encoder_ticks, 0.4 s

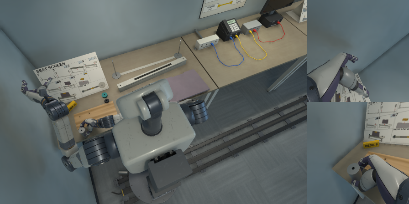R joints 37 -11 -86 71 5 -33 100, 374 356 834, -24 73 -64, 95 31 0, 32, tips 15 23 124, 24 71 125, 5 70 125, -10 40 60, -21 39 54. L joints 16 31 17 139 2 -81 107, 519 414 1252, 98 -17 -13, -17 -98 -3, 96, tips 15 12 123, 23 -106 124, 6 -106 125, -10 -40 66, -22 -39 60. Torso joints 748. Base. Camera -177 96 1962, 45 -20 -87, -40 -92 1
2468,1924,1072,2861,2109,1678,3183,32,15,23,124,24,71,125,5,70,125,-10,40,60,-21,39,54,2233,2404,2245,3634,2071,1129,3264,96,15,12,123,23,-106,124,6,-106,125,-10,-40,66,-22,-39,60,748,0,0,2048

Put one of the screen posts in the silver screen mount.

2475,1927,1075,2881,2117,1660,3180,17,18,50,116,22,54,121,5,57,120,-10,41,57,-21,40,52,2233,2404,2245,3634,2070,1129,3264,96,15,12,123,23,-106,124,6,-106,125,-10,-40,66,-21,-39,60,748,0,0,2048
